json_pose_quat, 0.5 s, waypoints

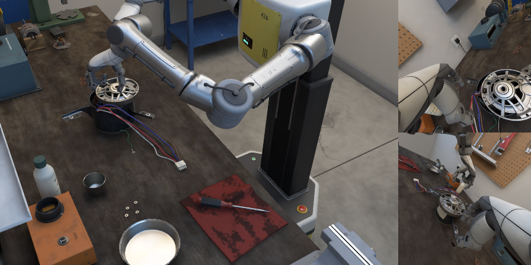R 518 -233 1066, 16 12 -98, 80 56 20, 39, tips 14 23 134, 25 78 136, 6 78 135, -12 79 131. L 675 -20 1071, 2 0 -100, -86 52 -2, 43, tips 12 -10 131, 16 -91 133, 7 -47 80, -11 -43 71. Camera 959 1057 1810, -37 -66 -65, -87 49 0
{"right": {"position": [0.518, -0.233, 1.066], "rotation": [0.045, 0.460, 0.882, 0.091], "gripper": 0.039, "thumb": [0.014, 0.023, 0.134], "index": [0.025, 0.078, 0.136], "middle": [0.006, 0.078, 0.135], "ring": [-0.012, 0.079, 0.131]}, "left": {"position": [0.675, -0.020, 1.071], "rotation": [0.009, -0.492, 0.871, -0.005], "gripper": 0.043, "thumb": [0.012, -0.010, 0.131], "index": [0.016, -0.091, 0.133], "middle": [0.007, -0.047, 0.080], "ring": [-0.011, -0.043, 0.071]}}

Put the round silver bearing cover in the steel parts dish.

{"right": {"position": [0.514, -0.314, 1.069], "rotation": [0.044, 0.481, 0.872, 0.079], "index": [0.025, 0.079, 0.136]}, "left": {"position": [0.636, -0.095, 1.039], "rotation": [0.003, -0.454, 0.891, 0.000], "ring": [-0.011, -0.043, 0.072]}}
